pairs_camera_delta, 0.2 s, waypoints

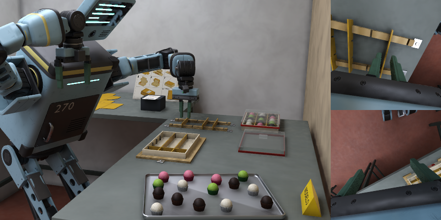R -314 -94 1401, -1 98 22, 59 -17 79, 110. L 88 23 1808, -1 98 22, -96 -7 27, 22. Base. Camera 458, 1 -98 -22

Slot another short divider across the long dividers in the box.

R: position x=+1 y=+0 z=+0 | L: position x=+0 y=+10 z=+7 rotation rx=+0.3 ry=-0.5 rz=-0.1
